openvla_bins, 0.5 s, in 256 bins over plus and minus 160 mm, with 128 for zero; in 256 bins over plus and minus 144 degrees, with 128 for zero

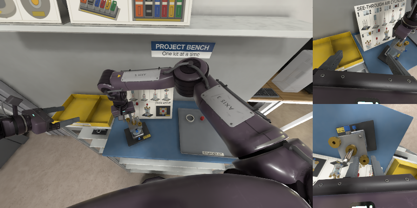R -172 89 618, 0 65 76, -95 25 -20, 30. L -403 46 477, 42 -16 89, 86 39 -33, 110. Base. Camera 703, 0 -65 -76

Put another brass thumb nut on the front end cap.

128 128 128 128 115 113 69 128 128 128 128 128 128 255 128 128 128
